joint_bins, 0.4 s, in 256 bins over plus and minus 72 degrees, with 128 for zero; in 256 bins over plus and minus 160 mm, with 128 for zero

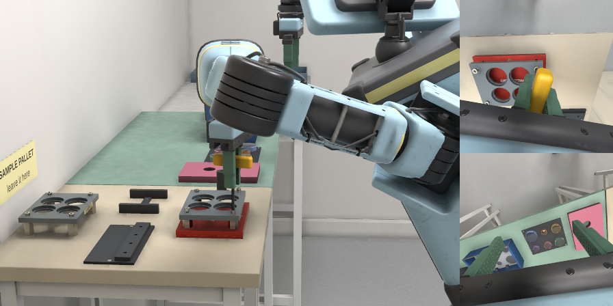R joints 25 120 28 110 126 -99 31, 375 -398 247, 0 0 -100, 0 100 0, 110. L joints 145 41 -100 121 110 -86 70, 409 154 110, 0 0 -100, 14 99 0, 15. Torso joints 384. Base. Camera 127 1398 511, 22 -94 -26, -98 -22 -2

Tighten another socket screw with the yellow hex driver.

128 128 128 128 128 128 128 255 121 129 136 128 125 123 45 1 129 128 128 128
